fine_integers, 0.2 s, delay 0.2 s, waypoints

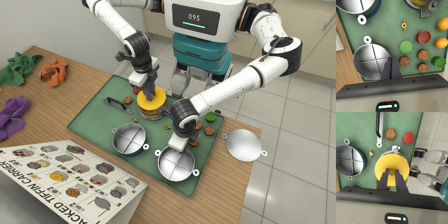R 455 -57 103, 0 0 -100, -100 0 0, 22. L 581 162 45, 0 0 -100, -100 0 0, 3. Base. Camera 782 253 679, -42 -30 -85, -47 88 -7
45542,-5686,10305,22190,-22220,7,2246,58114,16231,4535,-22225,22181,54,349,0,0,0

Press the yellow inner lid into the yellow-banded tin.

45510,-5673,8702,22107,-22317,-3,1399,58124,16247,4548,-22285,22281,-125,32,7,-3,-2
